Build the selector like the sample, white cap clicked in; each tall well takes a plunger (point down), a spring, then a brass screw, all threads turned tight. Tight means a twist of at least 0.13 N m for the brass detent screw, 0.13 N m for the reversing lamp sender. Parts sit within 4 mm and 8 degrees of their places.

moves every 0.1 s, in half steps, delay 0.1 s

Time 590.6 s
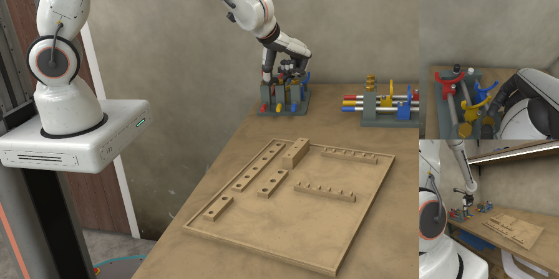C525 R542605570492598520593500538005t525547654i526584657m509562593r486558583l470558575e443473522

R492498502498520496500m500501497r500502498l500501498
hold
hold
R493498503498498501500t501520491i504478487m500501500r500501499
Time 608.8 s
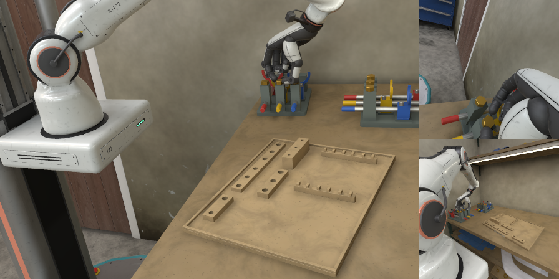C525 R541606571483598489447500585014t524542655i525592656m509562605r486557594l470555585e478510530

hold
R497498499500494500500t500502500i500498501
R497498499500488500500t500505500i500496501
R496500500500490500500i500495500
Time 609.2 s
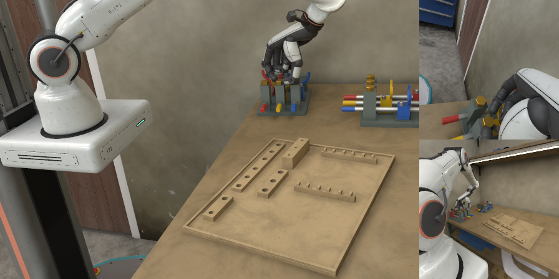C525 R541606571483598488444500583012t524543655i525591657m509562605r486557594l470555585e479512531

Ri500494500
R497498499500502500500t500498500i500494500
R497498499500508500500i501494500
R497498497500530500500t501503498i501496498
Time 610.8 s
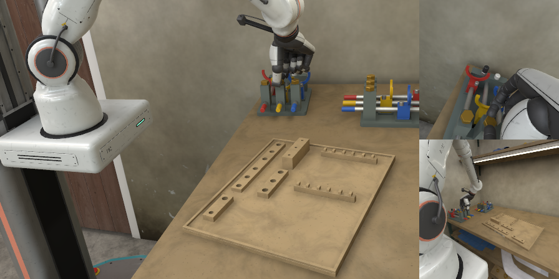C525 R541606570482598510553501585004t520547654i526583657m509562591r486559581l469559574e457482520

hold
R499498498
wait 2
Rt509521491i504480488r500501499
Rt504509497i502491496
Rt499500500i499500500r500499500
Rt499499500i499501500r500499500
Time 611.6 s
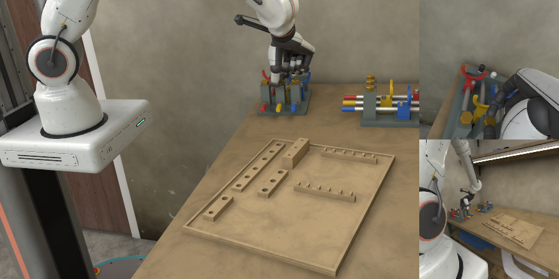C525 R541606570483598511556501583005t520547654i527583657m509564590r486561579l469560572e456482520

Rt500498500i499502500
Rt501498500i500503500
Rt501495500i499505500m500500501r500500501l500500501
Rt502491500i498510499m500499507r500500505l500499502
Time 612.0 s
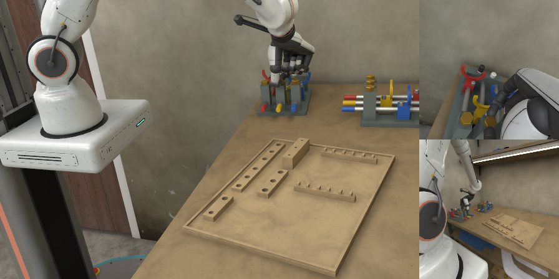C525 R541606570484598511556500583009t520545654i526586657m509564590r486560580l469560572e456482520

Rt503494500i498510499m500497510r500499505l501496505
Rt503499501m500498511r500498510l501497508
Rt503502501i500501500m500500508l501499504
Ri500498500m500500505r500499506l501500502
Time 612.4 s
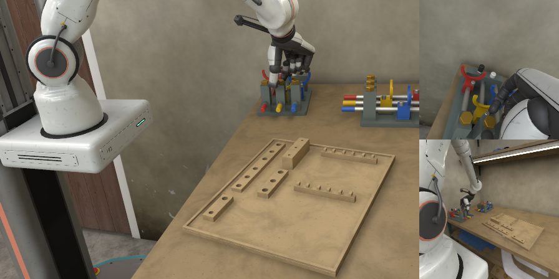C525 R541606570483598511556500583019t523539654i524596656m509561601r486558588l469556579e456482520

Rt501501500i500497500r500500503l500500502
Rm500500502r500500503
Rl500500502
Rt500497500i500503500l501500502
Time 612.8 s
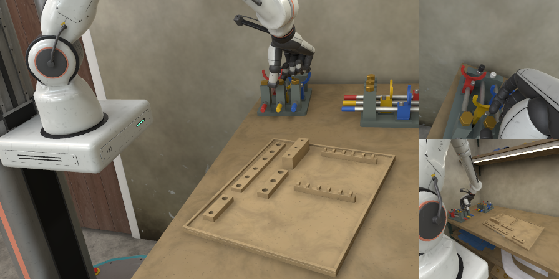C525 R541606570483598511556500583016t524540655i524593656m509562605r486557594l469556582e456482520

R497490499t499492500i499508500l501500502
R497480499t495487510i497513511
R489470496499500498500t495491510l500499502
R480464494498500496500t497495507
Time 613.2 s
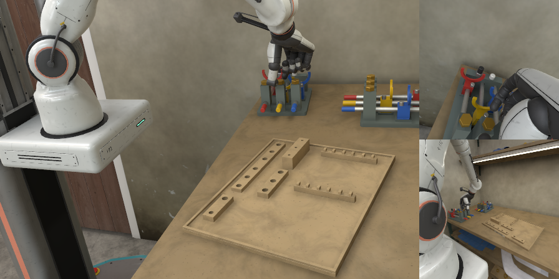C525 R541603570484598511556500583035t520528663i521606666m509562606r486557594l470556584e454480520

R465460490497500495500t500498502
R449460484496500495500t500499501
R433458478495500494500t500499501l501500500
R422456474493500490500t501499501
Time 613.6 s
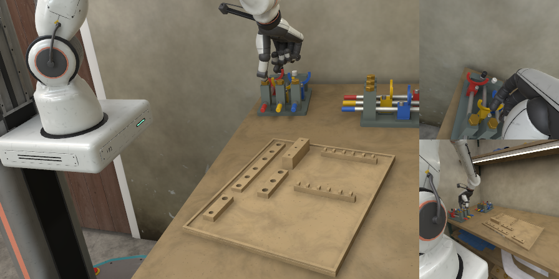C525 R531594567489599509557499582036t520527665i521607667m509562606r486557594l469555585e440472518

R415458473493498490500
R415462473491498491500
R425468475492498493500
R433472480493498494500
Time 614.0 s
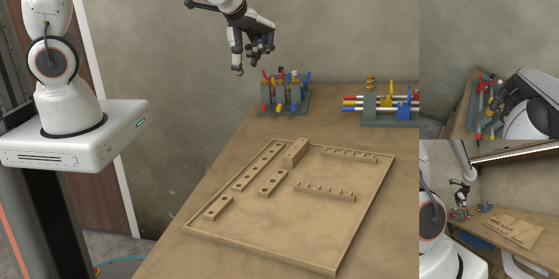C525 R514586561498600504556498583037t521526666i521607667m509562606r486557594l470555585e417464514

R448478482494500496500
R460484485497500497500
R476492491
hold
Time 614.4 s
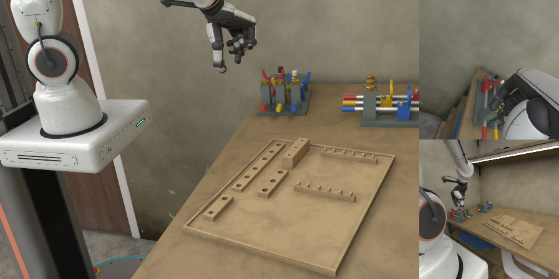C525 R505582558502600501556498583037t521526666i521607667m509562606r486557594l470555585e404463512

hold
hold
R499498498
hold
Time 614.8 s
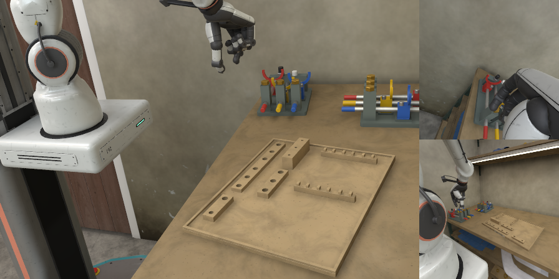C525 R505582558501600501556499583037t521526666i521607667m509562606r486557594l470555585e404463512

hold
hold
hold
hold
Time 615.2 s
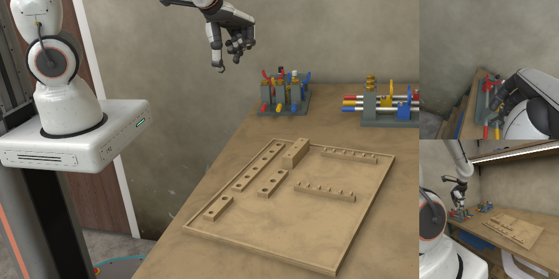C525 R505582558501600501556499583037t521526666i521607667m509562606r486557594l470555585e404463512

hold
hold
hold
hold
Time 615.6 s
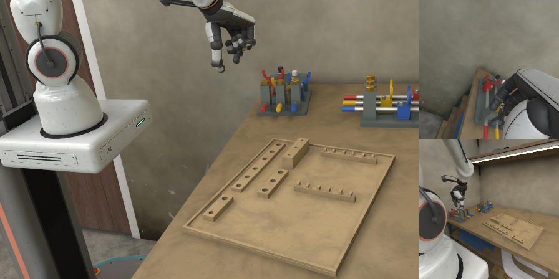C525 R505582558501600501556499583037t521526666i521607667m509562606r486557594l470555585e404463512

done
